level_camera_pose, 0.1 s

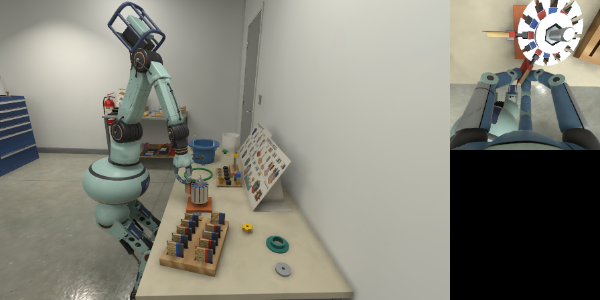R -164 496 945, 13 99 1, -42 7 -90, 5, tips 0 -14 146, 7 6 144, -7 6 144. Base. Camera 612, 2 33 95, 100 -5 0
R459624486513599501458507410005t500500500i500500500m500500500 B500500500

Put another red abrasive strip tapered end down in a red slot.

R459624486513599501458507410011t500497500i502502500m497502500
